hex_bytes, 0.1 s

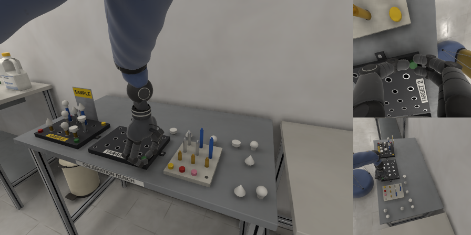R -124 439 536, -4 100 1, -64 -2 -77, 8, tips 0 -17 159, 15 11 160, -15 16 161. Base. Camera 462, -1 45 89, 100 2 0

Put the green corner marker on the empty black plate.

800800800800800800F5C80080080080080080080080D80D800800800
